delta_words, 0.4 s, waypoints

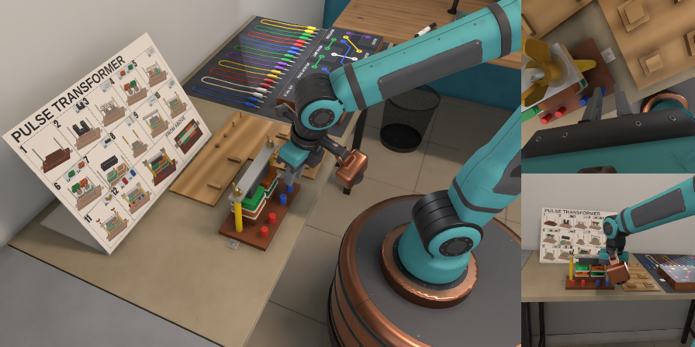R 71 687 682, -15 98 10, 64 2 77, 22. Camera 726, 0 70 71, 100 0 0

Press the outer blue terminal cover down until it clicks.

R left 1 up 39 tipaway 1 tipright 1 open 4
